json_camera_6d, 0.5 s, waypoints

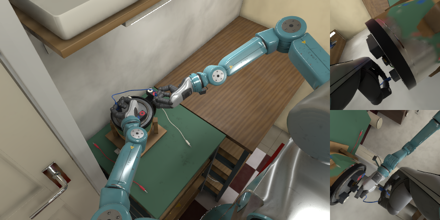R -41 -49 825, -93 -10 36, -31 75 -58, 0, tips 18 37 106, 19 53 108, 7 45 63. L -190 -26 895, -82 -31 48, -54 69 -48, 0, tips 17 -37 106, 19 -53 109, 7 -45 62. Base. Camera 911, 0 -59 -80
{"right": {"position": [-0.041, -0.049, 0.825], "rotation": [0.215, 0.651, 0.728, -0.308, 0.752, -0.582], "gripper": 0.000, "thumb": [0.018, 0.037, 0.106], "index": [0.019, 0.053, 0.108], "middle": [0.007, 0.045, 0.063]}, "left": {"position": [-0.190, -0.026, 0.895], "rotation": [0.180, 0.658, 0.731, -0.545, 0.686, -0.482], "gripper": 0.000, "thumb": [0.017, -0.037, 0.106], "index": [0.019, -0.053, 0.109], "middle": [0.007, -0.045, 0.062]}, "base": [0.000, 0.000, 0.000]}

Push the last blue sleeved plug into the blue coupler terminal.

{"right": {"position": [-0.041, -0.049, 0.825], "rotation": [0.216, 0.650, 0.729, -0.298, 0.755, -0.584], "gripper": 0.000, "thumb": [0.020, 0.051, 0.097], "index": [0.022, 0.039, 0.099], "middle": [0.007, 0.045, 0.063]}, "left": {"position": [-0.192, -0.010, 0.906], "rotation": [0.183, 0.660, 0.728, -0.544, 0.685, -0.484], "gripper": 0.000, "thumb": [0.022, -0.064, 0.085], "index": [0.026, -0.028, 0.085], "middle": [0.007, -0.045, 0.062]}, "base": [0.000, 0.000, 0.000]}
